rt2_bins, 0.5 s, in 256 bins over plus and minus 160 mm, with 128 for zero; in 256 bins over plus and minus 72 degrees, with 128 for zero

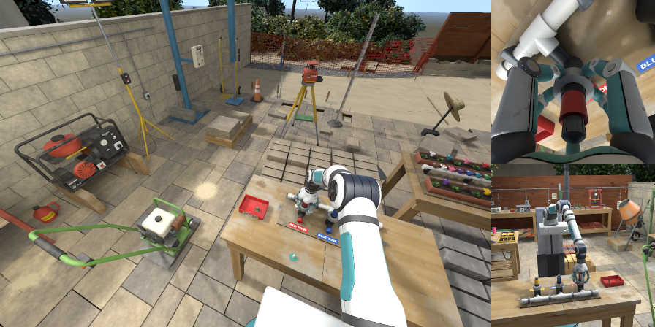R 697 135 79, 0 0 -100, -100 9 0, 52, tips 0 -34 146, 33 -11 146, 20 28 146, -20 27 146, -32 -11 146. Base. Camera 21 220 981, 67 28 -69, 39 -92 0

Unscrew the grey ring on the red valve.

0 128 128 128 128 128 132 154 128 123 128 135 126 128 132 133 128 123 134 128 121 126 128 128 128 128
